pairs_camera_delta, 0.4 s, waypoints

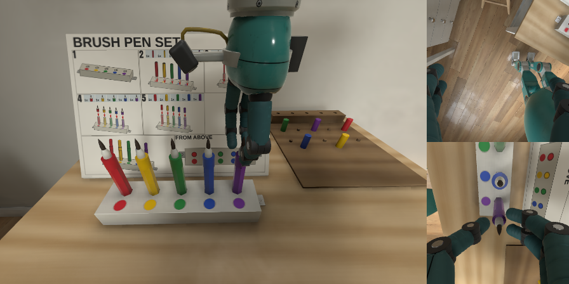R 42 7 224, 0 80 60, -9 -59 80, 20, tips 0 -19 146, 12 18 147, -12 18 147. L -410 -86 -120, 1 80 60, 91 -25 33, 126, tips 0 75 145, 12 -74 147, -12 -74 147. Base. Head -24 37. Camera 278, 0 -80 -60

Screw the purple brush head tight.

R: position x=+2 y=-1 z=+1 rotation rx=-0.4 ry=-40.5 rz=-30.4 grip=+1 thumb thumb_x=+0 thumb_y=+0 thumb_z=+0 index index_x=+0 index_y=+0 index_z=+0 middle middle_x=+0 middle_y=+0 middle_z=+0 | L: position x=+0 y=+0 z=+0 | base forward=+0 left=+0 turn_left=+0.0
